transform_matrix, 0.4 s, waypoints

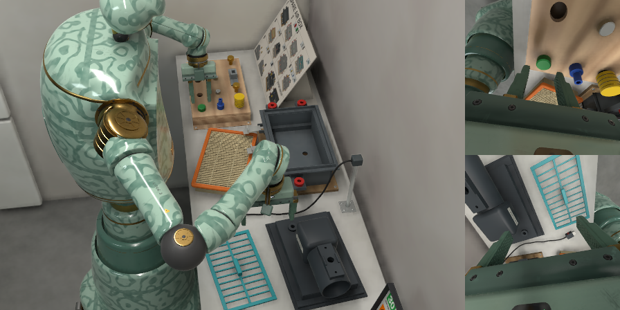R 390 -309 219, 1 0 -100, -100 -5 -1, 110. L 241 312 89, 3 -34 -94, 100 6 1, 43. Base. Camera 245 -1229 1397, 4 70 -72, 100 -7 -1
right matrix: 0.054 -0.999 0.006 0.390 -0.999 -0.054 0.002 -0.309 -0.002 -0.006 -1.000 0.219; gripper: 0.110
left matrix: -0.053 0.998 0.025 0.241 0.940 0.058 -0.336 0.312 -0.337 0.006 -0.941 0.089; gripper: 0.043
base: 0.000 0.000 0.000

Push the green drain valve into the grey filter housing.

left matrix: -0.056 0.998 0.014 0.241 0.937 0.058 -0.343 0.311 -0.343 -0.006 -0.939 0.061
